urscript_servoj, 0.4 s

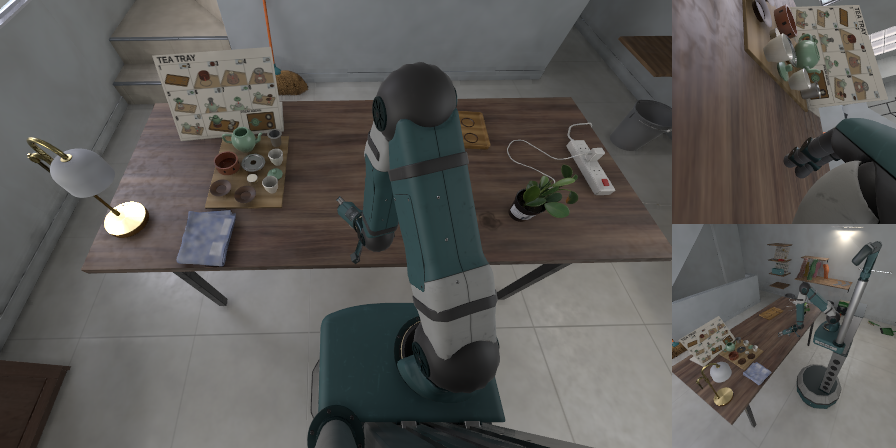R joints -17 45 141 -57 -36, 475 116 79, 41 -25 -88, 70 70 13, 96, tips 15 -12 123, 21 105 124, 4 107 126. Torso joints 663. Base. Head 0 60. Camera 7 173 848, 50 0 -87, 0 -100 0
servoj([-0.2898, 0.7810, 2.4524, -0.9910, -0.6283])
rq_move(0)
set_thumb([0.015, -0.012, 0.123])
set_index([0.021, 0.105, 0.124])
set_middle([0.004, 0.107, 0.126])
set_torso([0.663])
set_base([0.000, 0.000, 0.0000])
set_head([0.0017, 1.0465])

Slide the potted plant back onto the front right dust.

servoj([-0.0485, 0.8225, 2.4808, -1.1296, -0.7687])
set_thumb([0.016, -0.012, 0.123])
set_index([0.021, 0.106, 0.124])
set_base([0.000, 0.000, -0.0003])
